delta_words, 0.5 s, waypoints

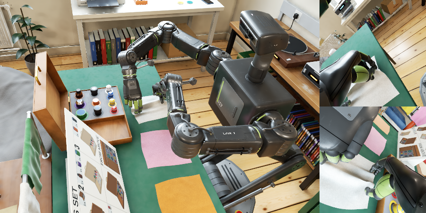R -45 826 854, 1 100 1, 29 0 -96, 44, tips 15 19 124, 24 77 125, 6 77 125, -10 40 65, -21 39 59. L 83 822 898, 0 100 0, 30 0 -95, 0, tips 17 -60 117, 24 -64 124, 5 -39 119, -10 -43 56, -22 -42 51. Base. Camera 1635, 5 69 72, 100 -8 0

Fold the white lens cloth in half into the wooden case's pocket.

R right 5 down 14 near 12 tipaway 0 open 3t500498500i500500500m500500500r501500501l500501500 L right 0 cw 1 open 1t501489493i498512496m500502498r500500500l500500500 B500501500
